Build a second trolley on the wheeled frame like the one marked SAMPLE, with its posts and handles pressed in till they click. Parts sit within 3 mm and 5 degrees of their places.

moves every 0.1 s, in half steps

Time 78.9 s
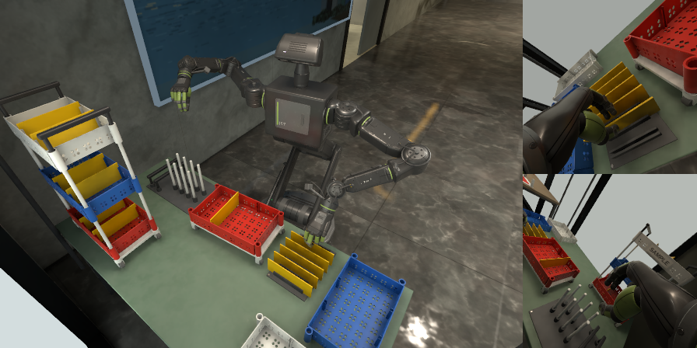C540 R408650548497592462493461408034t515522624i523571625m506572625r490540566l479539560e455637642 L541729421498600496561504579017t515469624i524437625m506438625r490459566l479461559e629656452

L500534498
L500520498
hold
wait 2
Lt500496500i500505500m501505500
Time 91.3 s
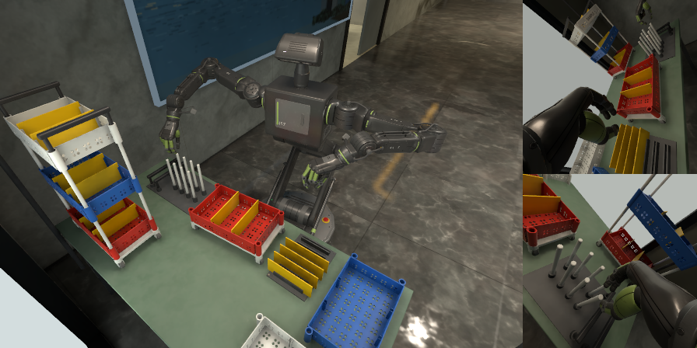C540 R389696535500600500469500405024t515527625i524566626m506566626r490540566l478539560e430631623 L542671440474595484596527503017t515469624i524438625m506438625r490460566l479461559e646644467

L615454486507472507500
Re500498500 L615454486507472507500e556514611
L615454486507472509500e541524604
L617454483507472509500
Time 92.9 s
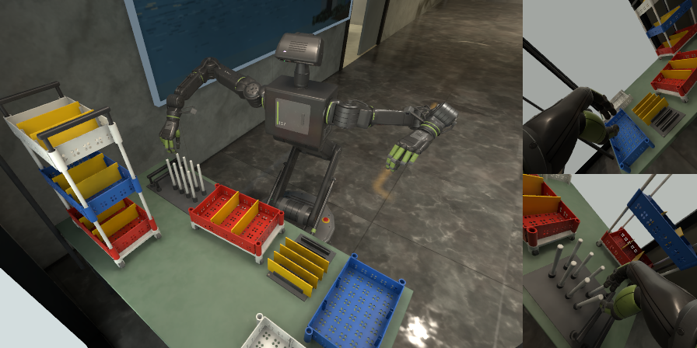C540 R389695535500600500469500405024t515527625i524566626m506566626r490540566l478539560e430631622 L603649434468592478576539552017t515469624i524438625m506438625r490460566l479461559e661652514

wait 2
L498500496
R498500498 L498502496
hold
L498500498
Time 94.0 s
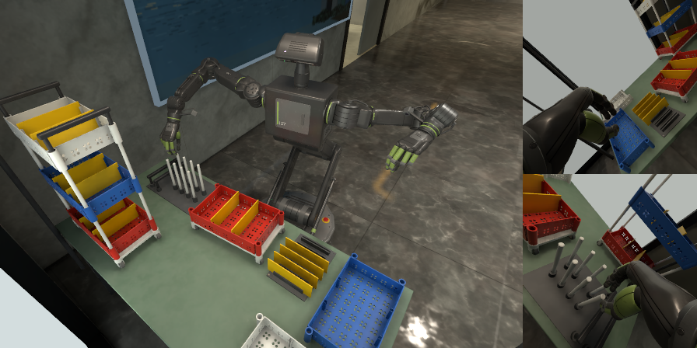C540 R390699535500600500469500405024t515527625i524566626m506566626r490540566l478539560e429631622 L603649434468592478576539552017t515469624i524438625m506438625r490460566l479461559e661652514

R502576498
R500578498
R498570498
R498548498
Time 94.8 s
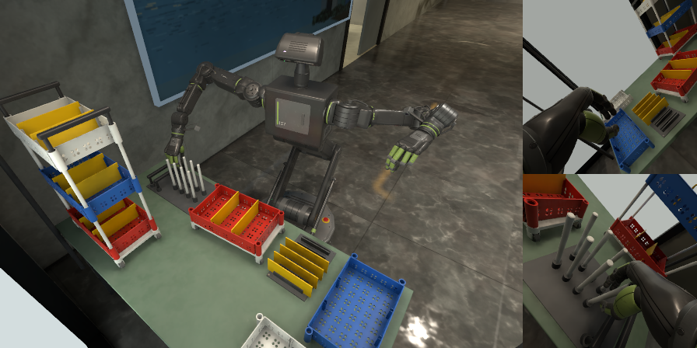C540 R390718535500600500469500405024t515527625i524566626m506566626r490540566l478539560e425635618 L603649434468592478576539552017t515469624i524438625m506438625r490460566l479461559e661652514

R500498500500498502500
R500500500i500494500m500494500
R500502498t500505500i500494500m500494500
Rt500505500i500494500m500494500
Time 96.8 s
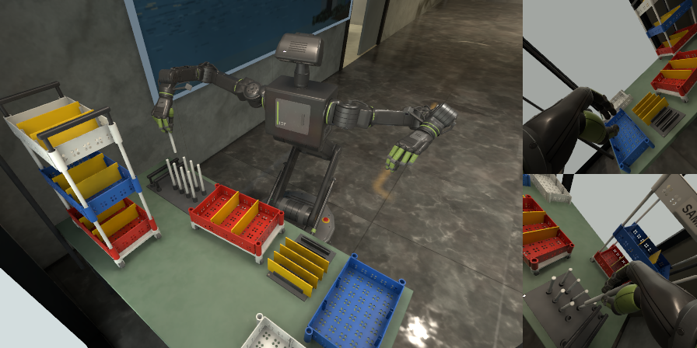C540 R391664527500600500473499404003t516537624i524553625m506557626r490541557l479541552e424635617 L603649434468592478576539552017t515469624i524438625m506438625r490460566l479461559e661652514

R569482398500496502500r499501499l500501499
R575498395500496500500t499508497i500498499
R577504397500496500500t499507498m500494497r499501499e452566387
R578510399498496500500t499508498r500502499
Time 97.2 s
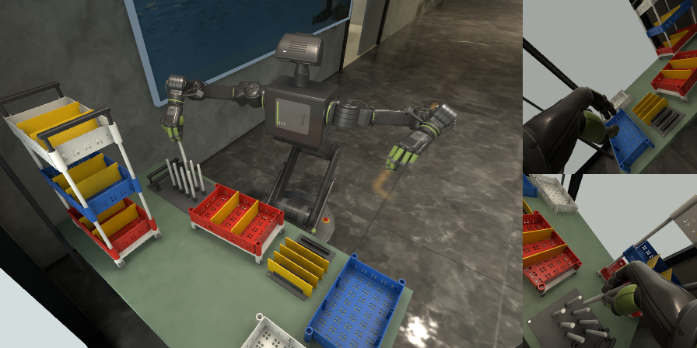C540 R409662502499600500476499403003t515537624i524553625m506557625r490542556l478542551e412649595 L602649434468592478576539552017t515469624i524438625m506438625r490460566l479461559e661652514

R580512399498494500500t499506498i500499500
R582516401t499507498r500501500
R582516403498496500500
R582518403498494500500
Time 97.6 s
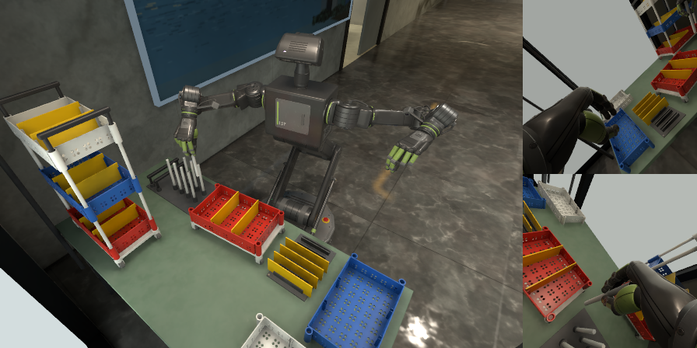C540 R427666481499600499479498402003t515537624i524554625m506557625r490543556l478542551e409657569 L603649433468592478576539552017t515469624i524438625m506438625r490460566l479461559e661652514

R582518403
R580518405500496500500
R582518405498494500500
R582518405
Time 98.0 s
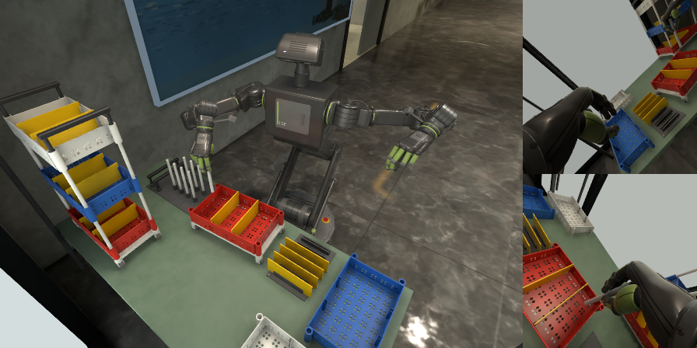C540 R445670460499600499483498401003t515537624i524553625m506557625r490543556l478542551e414661544 L603650433468592478576539552017t515469624i524438625m506438625r490460566l479461559e661652514

R582518407498496498500t499508497e544498401
R583520409498496498500t499509497i499498499m500493497
R581520409498496500500t499510497
R580518407498496500500
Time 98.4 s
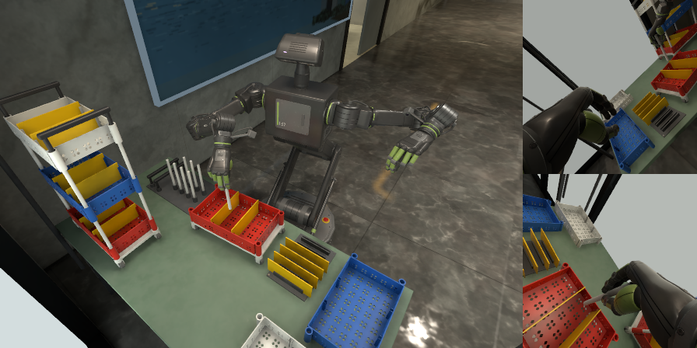C540 R463674440499600498486498401003t515537624i523553625m506557626r490543556l478542551e425661523 L603650433468592478576539552017t515469624i524438625m506438625r490460566l479461559e661652514

R580518407
R583520409m499492496
R581520411
R572518420
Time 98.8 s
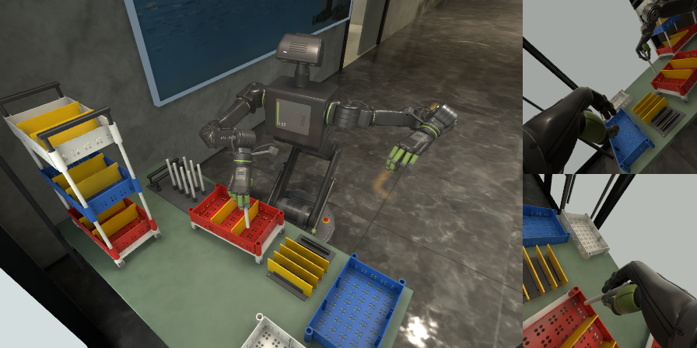C540 R481679421499600499486498401003t516538624i523554625m505557625r490543556l478542551e442659506 L603650433468592478576539552017t515469624i524438625m506438625r490460566l479461559e661652514

R559520433
R536524458
R516528478
R503522492t498508498m500493497r500500499
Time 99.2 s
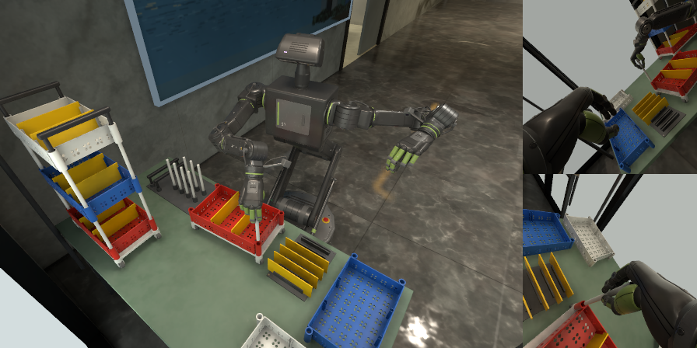C540 R489684413499600498486498401003t516538624i523554625m505557625r490543556l478542551e453659500 L603650433468592478576539552017t515469624i524438625m506438625r490460566l479461559e661652514

Rt498506498i500499500m501494497
hold
hold
Rr500500501
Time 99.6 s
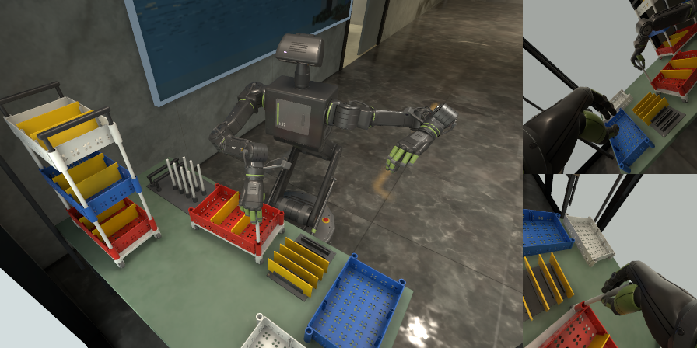C540 R489685412499600498486498401004t515537624i524553625m507557625r490543556l478542551e453660500 L603650433468592478576539552017t515469624i524438625m506438625r490460566l479461559e661652514

hold
R496498504
hold
hold
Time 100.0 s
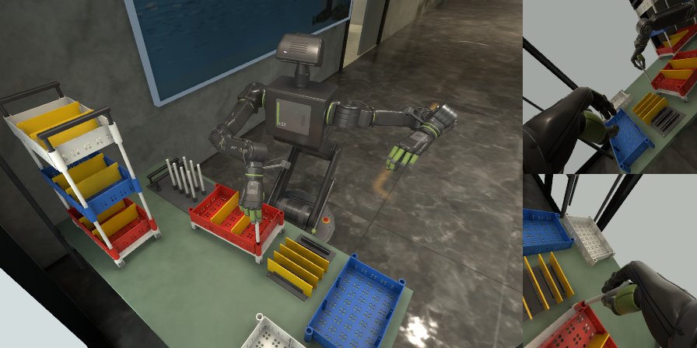C540 R488685413499600498486498401004t515537624i524553625m507557625r490543557l478542551e453660500 L603650433468592478576539552017t515469624i524438625m506438625r490460566l479461559e661652514

hold
R500508500502500502500
R502520500504500504500e510498495
R502526500504500502500e506500497
R500524502
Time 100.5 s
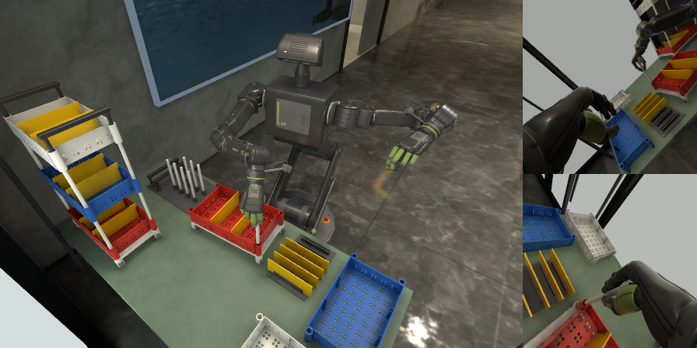C540 R489688412498600500486500401004t515537624i524553625m507557625r490543557l478542551e454660500 L603650433468592478576539552017t515469624i524438625m506438625r490460566l479461559e661652514

R498518502
hold
hold
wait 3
R500496502
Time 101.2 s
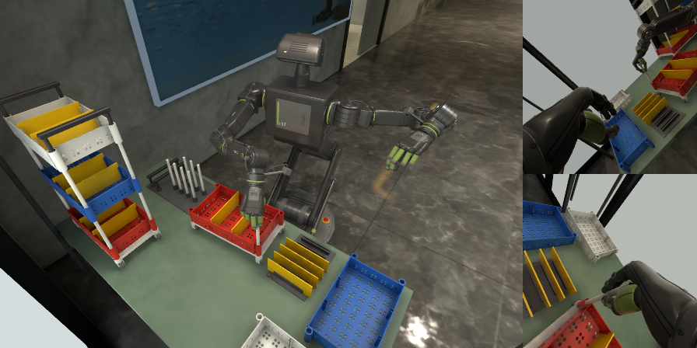C540 R489691413498600500486500401004t515537624i524553625m507557625r490543557l478542551e453661500 L603650433468592478576539552017t515469624i524438625m506438625r490460566l479461559e661652514

hold
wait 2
R498508500
R496518500
R496522500
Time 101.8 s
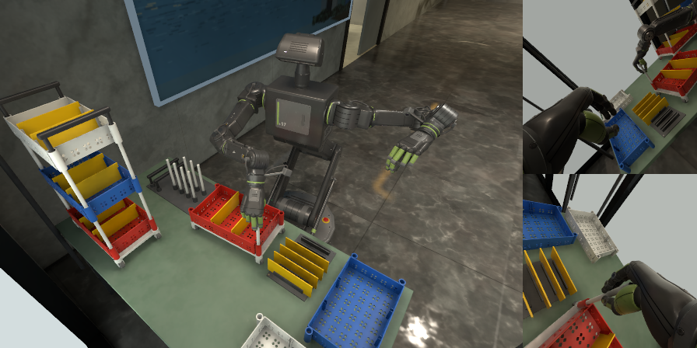C540 R489693412498600500486500401004t515537624i524553625m507557625r490543557l478542551e454662500 L603650433468592478576539552017t515469624i524438625m506438625r490460566l479461559e661652514

R496522500
R498526500t499508497
R496532500t499510497m499494498r500500499
R496534500t500512496i500498499
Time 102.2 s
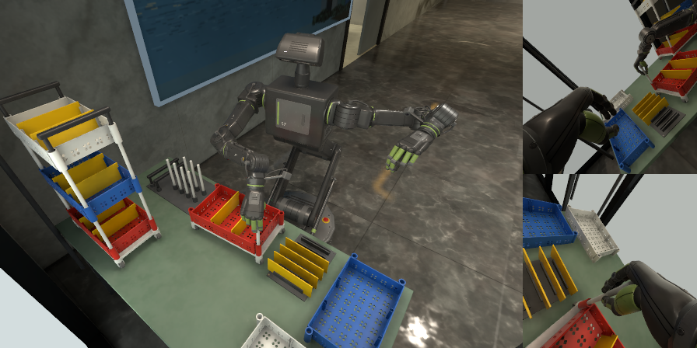C540 R489696412498600499486499401004t515537624i524554625m506556624r490543556l478542551e454664501 L603649433468592478576539552017t515469624i524438625m506438625r490460566l479461559e661652514

R494534501502500502500m499493498
R496526500m500495498
R496524500
Ri499499500
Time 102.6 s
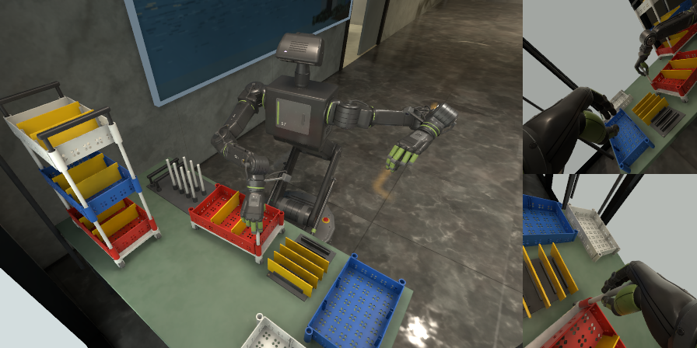C540 R489698412497600499487499401003t515536624i524553625m506555624r490543556l478542551e454665501 L603649434468592478576539552017t515469624i524438625m506438625r490460566l479461559e661652514

Rt501512497i498497499
Rt501509497i499497499m500497499
R496516500t500503499i500499499m500499499
R496512500t500499500i501501500m500501500
R498508500t500497500i501504500m500503500
R498502500t500495500i501506501m500505501
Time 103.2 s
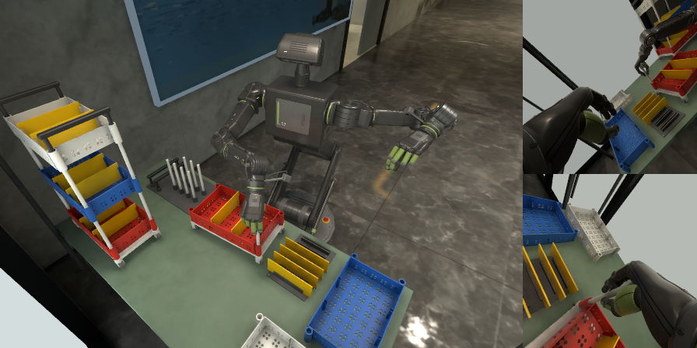C540 R489698412497600500486499401008t515533624i524555625m506557624r490543556l478542551e454665501 L603650433468592478576539552017t515469624i524438625m506438625r490460566l479461559e661652514

R498496500t500491500i500513501m500511501r500500503l500498504
R498488502t500493500m500509501r500499504l500499503
R498464502t500496500i499507500r500498507l501498506
R498438502r500499504
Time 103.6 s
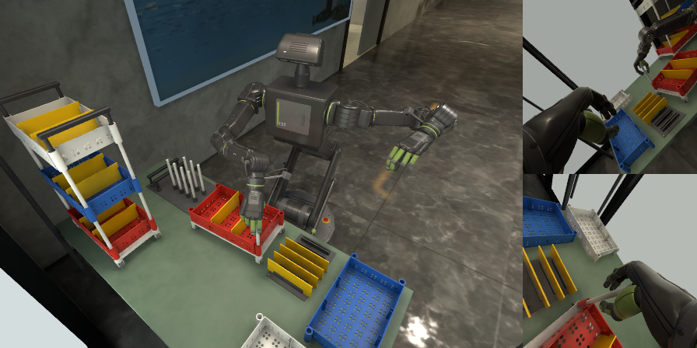C540 R488693412497600500486500401026t515526624i524566625m506567625r490541561l478540556e454664500 L603650433468592478576539552017t515469624i524438625m506438625r490460566l479461559e661652514

R498412502t500501500r500501504l500500503e497436488
R498396504r500500502l500500502e497420488
R490390515500502500500r500500502l500500502e492430497
R479398530e481444506
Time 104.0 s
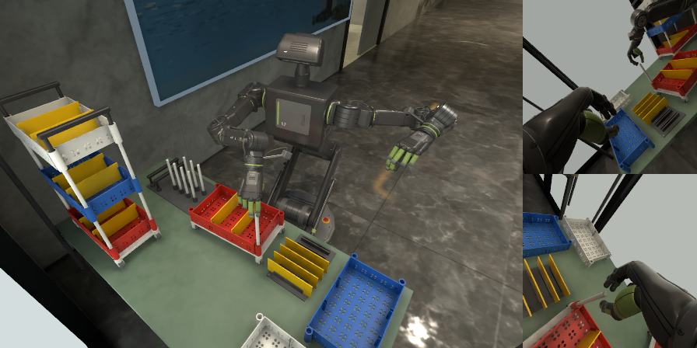C540 R488674413497600500486500401025t515527624i524566625m506567625r490541564l478539558e453650499 L603650433468592478576539552017t515469624i524438625m506438625r490460566l479461559e661652514

R458418559500502498500r500499501
R439436583500504498500r500499501
R426450597
R422456599502504500500r500500501
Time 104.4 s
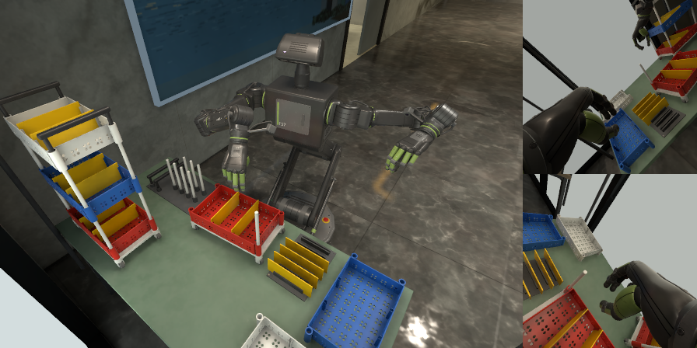C540 R474658431498600499484499401025t515527624i524566625m506567625r490540565l478539559e439646507 L602649433468592478576539552017t515469624i524438625m506438625r490460566l479461559e661652514

R420462601502506500500
R420466601502506500500
R418472599502504500500e432496580
R416476600502504498500e437496589
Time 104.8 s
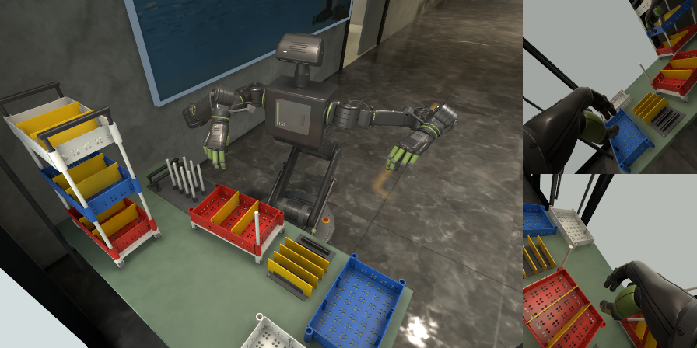C540 R459652449498600500480499402025t515527624i524566625m506567625r490541566l478539559e424645522 L603650433468592478576539552017t515469624i524438625m506438625r490460566l479461559e661652514

R412482600502504498500e439488603
R412488598502504500500e445494609
R410492596500504500500e454502612
R410500596502504498500
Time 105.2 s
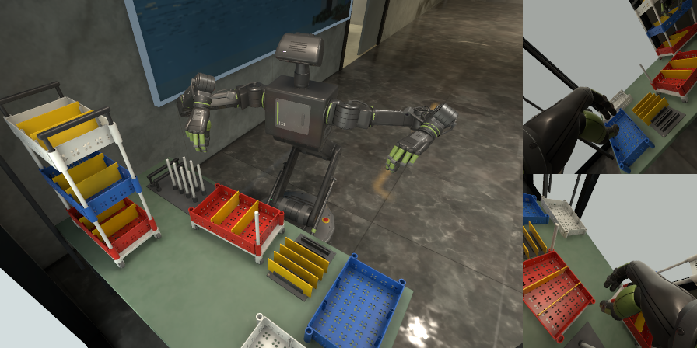C540 R438649473499600499477499403025t515527624i524566625m506567625r490541566l478539559e412645545 L603650433468592478576539552017t515469624i524438625m506438625r490460566l479461559e661652514

R410506594502506498500
R407512593
R407520591502504500500
R407526589502504500500
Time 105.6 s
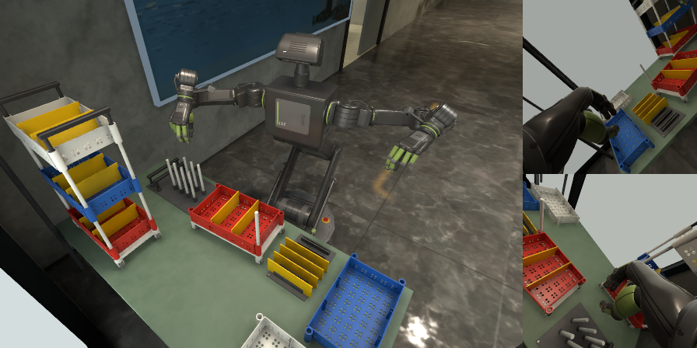C540 R419652492499600500474500404025t515527624i524566625m506567625r490541566l478539559e408648571 L603649433468592478576539552017t515469624i524438625m506438625r490460566l479461559e661652514

R407536585500506500500
R408544580500506500500
R410554576
R413564570502504500500
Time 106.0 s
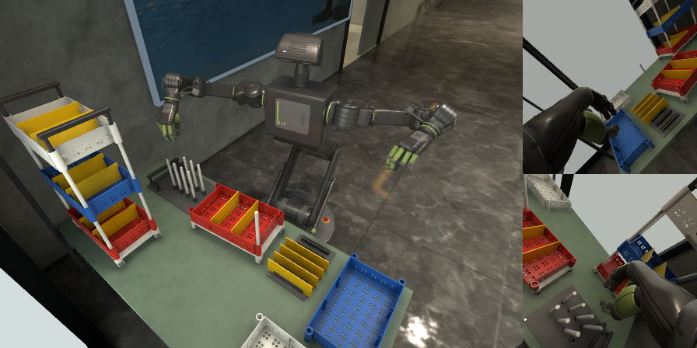C540 R400662510500600500471500404025t515527624i524566625m506567625r490541566l478539559e413647598 L603649434468592478576539552017t515469624i524438625m506438625r490460566l479461559e661652514

R416576563
R423586555500502500500
R433598546
R443608534
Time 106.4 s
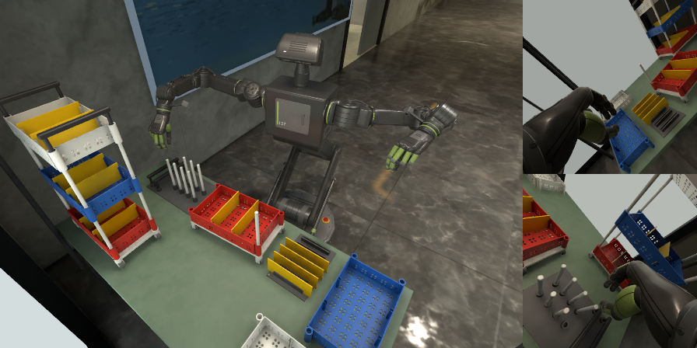C540 R384682521500600501469500405025t515527624i524566625m506567625r490541566l478539559e420639612 L603649434468592478576539552017t515469624i524438625m506438625r490460566l479461559e661652514

R462618520
R479622510
R492612503
R498596498
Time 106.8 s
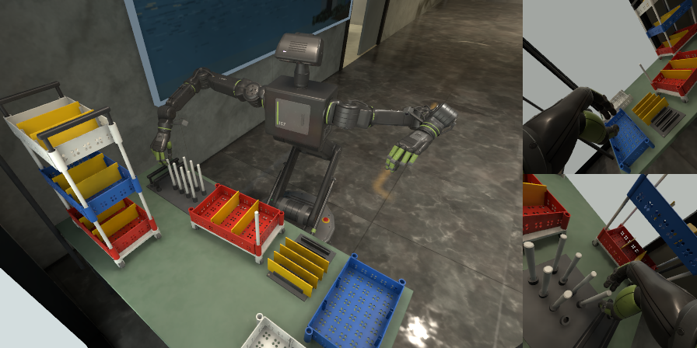C540 R380707524500600501469501405025t515527624i524566625m506567625r490541566l478539559e420639611 L602649434468592478576539552017t515469624i524438625m506438625r490460566l479461559e661652514

R502582498
R500566498
R500538498
hold
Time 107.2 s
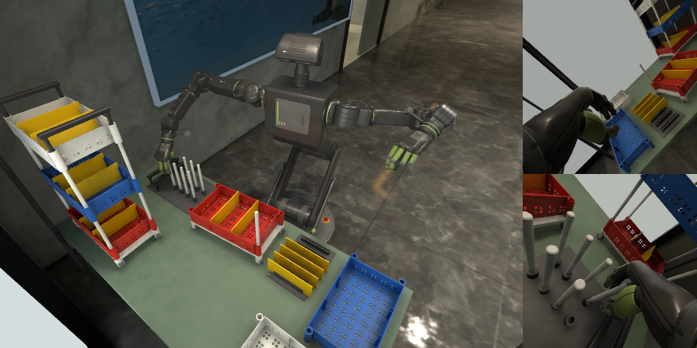C540 R380718524499600501469500405025t515527624i524566625m506567625r490541566l478539559e418643609 L602649434468592478576539552017t515469624i524438625m506438625r490460566l479461559e661652514

hold
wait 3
R500500496
R499500494
hold
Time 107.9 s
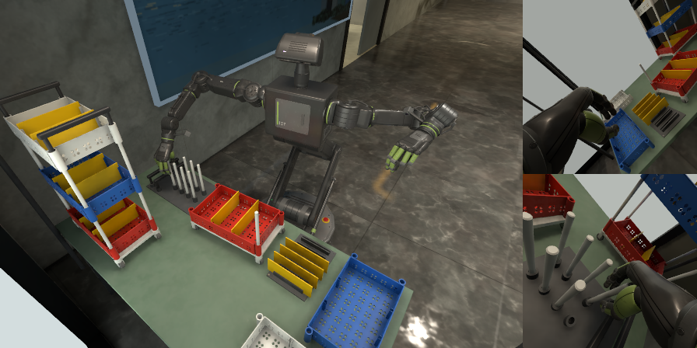C540 R380718523499600501469500405025t515527624i524566625m506567625r490541566l478539559e418643609 L603649434468592478576539552017t515469624i524438625m506438625r490460566l479461559e661652514

hold
hold
R500502500t500505500i500495500m500495500
R500504500
R500504500t500505500m500495500
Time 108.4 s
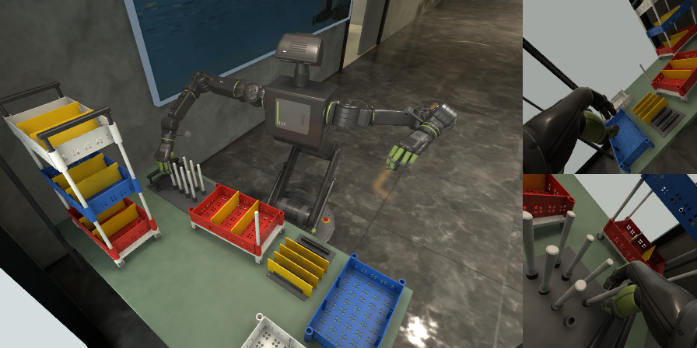C540 R380719523499600500469500405017t515531624i524562625m506563625r490541566l478539559e418643609 L603649434468592478576539552017t515469624i524438625m506438625r490460566l479461559e661652514

R500504500t500505500i500495500m500495500
Rt500504500i500495500m500495500
R500502498t500504500i500495500m500495500
R500502498t500505500i500495500m500495500
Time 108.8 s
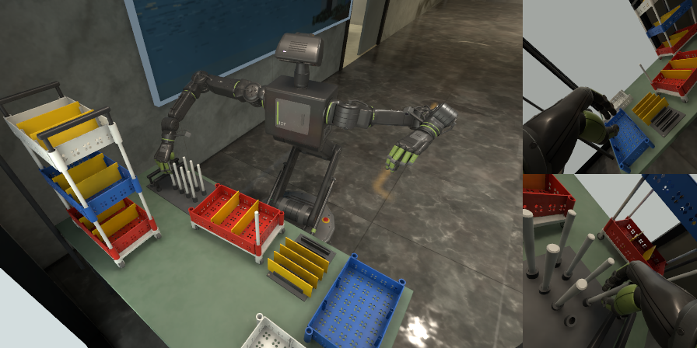C540 R380719523499600500469500405007t515535625i524557625m506558625r490541566l478539559e418643609 L603649434468592478576539552017t515469624i524438625m506438625r490460566l479461559e661652514

Rt500503500i500495500m500495500
Rt500500499m500500499
R500498498t500505498i499498499m500498498
R500486498t501511496i499498498m500497497r500500497l501500498
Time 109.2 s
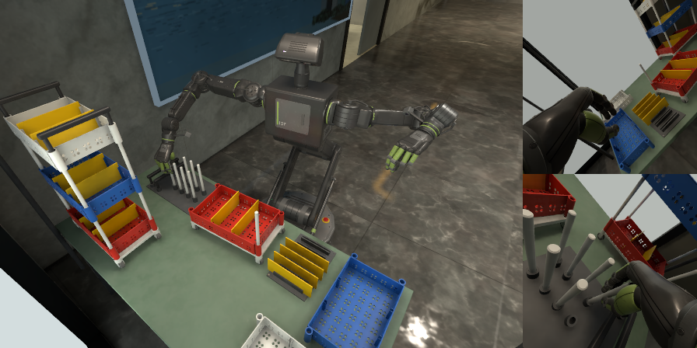C540 R381719524500600501469500405006t515535624i524555626m506556625r490541566l478539559e418643609 L603649434468592478576539552017t515469624i524438625m506438625r490460566l479461559e661652514

R498470498t501513496i499498498m500495498
R498450496t501509498m500496499l501500497
R497436490i499496499r500500497
R492424467500502498500l500500498
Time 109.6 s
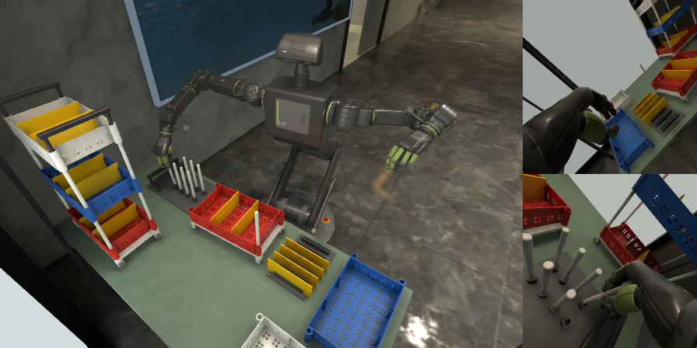C540 R380708522499600501469500405004t515537624i524556625m507557626r490540562l479539556e419641610 L603649434468592478576539552017t515469624i524438625m506438625r490460566l479461559e661652514

R491418439m499495498r500500497l500500498
R503416417500502500500r500500497l500500498
R520418409l500501498
R542422409500502500500t500509497r500501497l500501498e473532433
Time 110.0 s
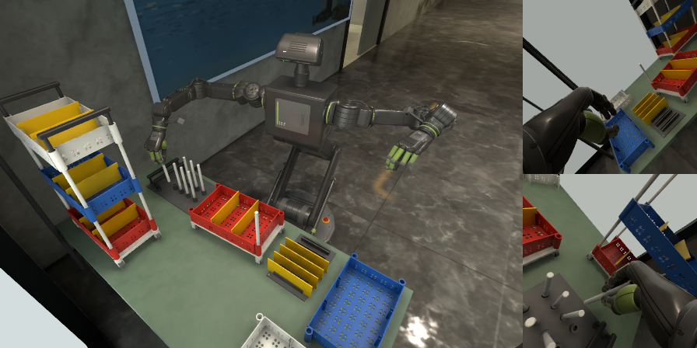C540 R382690505500600500468500405004t515537624i524555625m506556625r491540559l479540553e414649600 L602649434468592478576539552017t515469624i524438625m506438625r490460566l479461559e661652514

R559430411500502500500i499495498l500501498
R575440415498502500500l500501498
R588452420498502500500m500495497r499501498
R597458425500502500500t501510496m500494497l500501499
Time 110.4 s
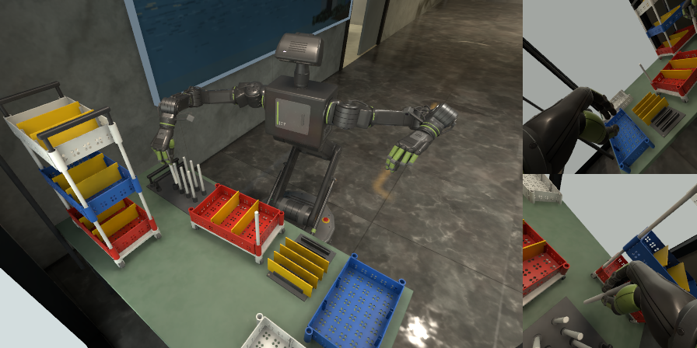C540 R399678487500600499466499406003t515537624i524555625m506556625r490542557l478541551e410653584 L602649434468592478576539552017t515469624i524438625m506438625r490460566l479461559e661652514

R603466430500502500500t501511496r499501499
R608474436500502500500r500502499
R612480442500502500500
R615484445t501510497e504500411
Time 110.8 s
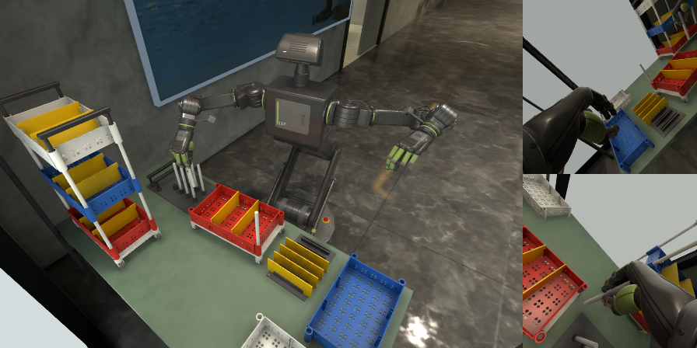C540 R423673474499600499464499407003t515537624i524555625m506556625r490543556l478542551e409656565 L603649433468592478576539552017t515469624i524438625m506438625r490460566l479461559e661652514

R615490449498502500500e512496406
R618494453e519498401
R620498457500502498500e525498401
R620500459500502498500
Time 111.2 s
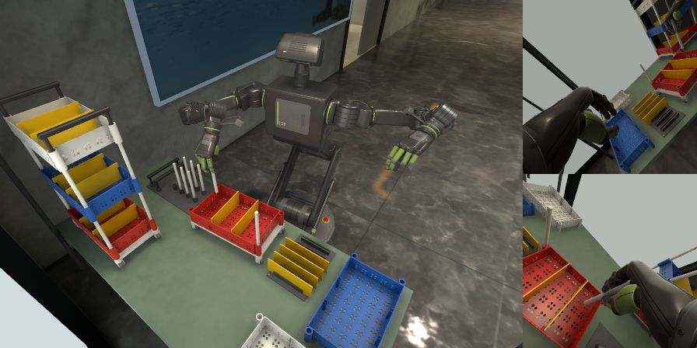C540 R446672465499600499463499407003t515537624i524555625m506556625r490543556l478542551e413655544 L603649433468592478576539552017t515469624i524438625m506438625r490460566l479461559e661652514

R620502461
R621506465500502500500
R621510467e554474408
R623512469498502498500e555450418
